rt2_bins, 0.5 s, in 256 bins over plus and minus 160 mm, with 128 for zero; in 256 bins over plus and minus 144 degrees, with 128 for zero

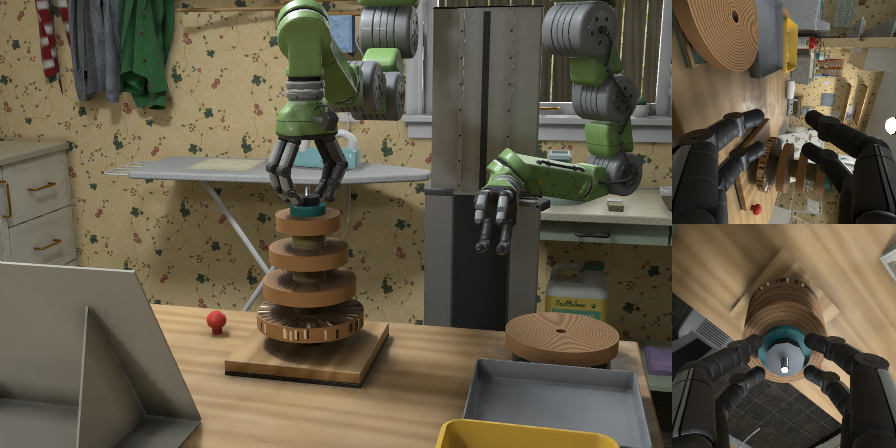R 649 -221 1134, 0 0 -100, 70 -71 0, 40, tips 18 -28 146, 18 28 146, -18 28 146, -18 -28 146. L 448 53 1032, 96 -9 -27, 27 -3 96, 38, tips 18 28 146, 18 -27 146, -18 -27 146, -18 27 146. Base. Camera 1856 139 1391, -94 -25 -24, -25 97 -2

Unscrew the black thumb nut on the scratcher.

0 127 128 127 128 128 128 196 128 132 128 128 123 128 128 124 128 128 132 128 128 128 128 128 128 128 178 128 128 128 128 128 128 128 128 128 128 128 128 128 128 128
